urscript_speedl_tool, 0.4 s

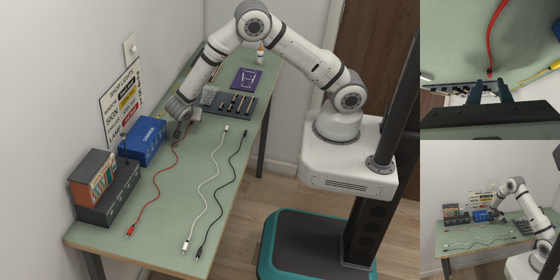R -57 937 1279, 17 68 71, -97 0 23, 31. Camera 971, 1 64 77, 100 -1 0

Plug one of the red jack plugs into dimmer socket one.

speedl(in_tool([0.026, 0.000, 0.027, 0.00, 0.00, 0.00]), a=5)
rq_move(183)
